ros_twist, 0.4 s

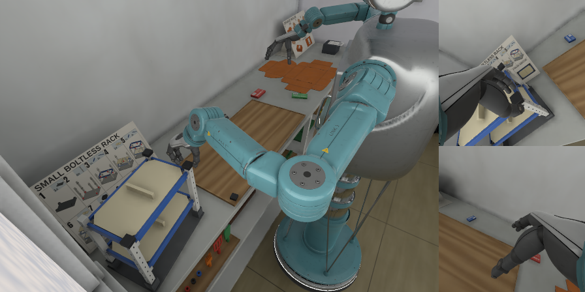R 412 -301 354, 8 39 -92, 99 -15 2, 96, tips 15 -12 123, 21 106 124, 4 106 125. L 462 418 292, -1 -2 -100, -100 -2 1, 41, tips 15 -20 124, 21 -76 125, 4 -75 125. Base. Camera 77 848 835, 39 -65 -65, -88 -47 -6

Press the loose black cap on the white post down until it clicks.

right_twist: {linear: {x: 0.000, y: 0.000, z: 0.000}, angular: {x: 0.00, y: 0.00, z: 0.00}}
right_gripper: {position: 0.096}
right_thumb: {thumb_x: 0.000, thumb_y: 0.000, thumb_z: 0.000}
right_index: {index_x: 0.000, index_y: 0.000, index_z: 0.000}
right_middle: {middle_x: 0.000, middle_y: 0.000, middle_z: 0.000}
left_twist: {linear: {x: -0.032, y: 0.003, z: 0.021}, angular: {x: 0.04, y: -0.13, z: 0.00}}
left_gripper: {position: 0.040}
left_thumb: {thumb_x: 0.000, thumb_y: 0.000, thumb_z: 0.000}
left_index: {index_x: 0.000, index_y: 0.000, index_z: 0.000}
left_middle: {middle_x: 0.000, middle_y: 0.000, middle_z: 0.000}
cmd_vel: {linear: {x: 0.000, y: 0.000}, angular: {z: 0.000}}
